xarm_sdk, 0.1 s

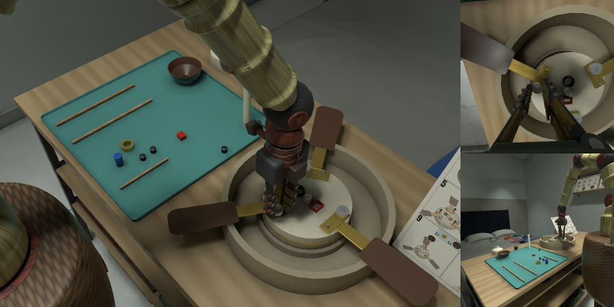R 540 -157 96, 0 0 -100, 100 6 0, 23. Base. Camera 135 -542 868, 40 54 -74, 79 -61 -1
arm.set_servo_cartesian([540.1, -157.0, 96.4, 179.8, 0.0, 93.3])
arm.set_gripper_position(148)
base.move(0.0, 0.0, 0.0)

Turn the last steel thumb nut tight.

arm.set_servo_cartesian([539.6, -156.2, 95.9, 179.8, -0.2, 62.3])
arm.set_gripper_position(2)
base.move(0.0, -0.2, 0.0)
